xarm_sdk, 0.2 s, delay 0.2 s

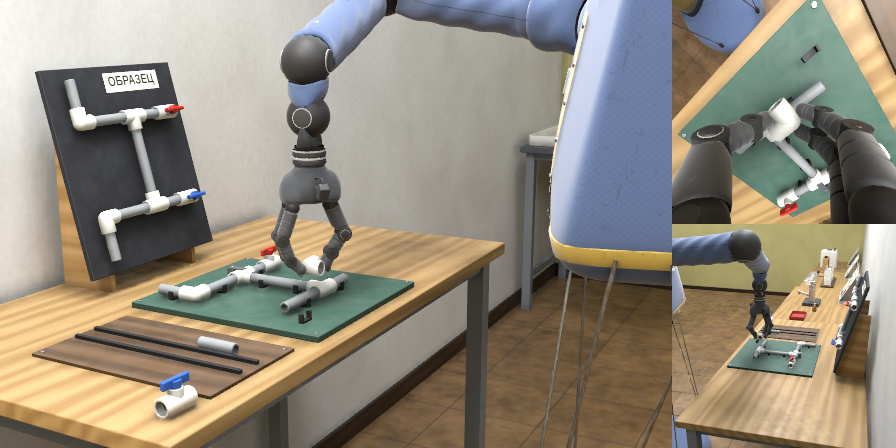R 601 -118 89, 0 -1 -100, 85 52 -1, 27, tips 0 -25 176, 15 24 178, -15 24 178. Base. Camera 130 1412 514, 26 -94 -22, -96 -26 -1
arm.set_servo_cartesian([600.5, -118.3, 89.1, -179.6, 0.4, 121.4])
arm.set_gripper_position(150)
arm.move_thumb(0.0, -25.2, 175.9)
arm.move_index(15.2, 24.3, 177.8)
arm.move_middle(-15.2, 24.1, 177.8)
base.move(0.0, 0.0, 0.0)

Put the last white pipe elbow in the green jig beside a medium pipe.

arm.set_servo_cartesian([628.5, -35.5, 68.5, -180.2, 0.1, 120.5])
arm.set_gripper_position(67)
arm.move_thumb(0.0, -11.3, 170.8)
arm.move_index(15.2, 12.8, 174.5)
arm.move_middle(-15.2, 12.7, 174.5)
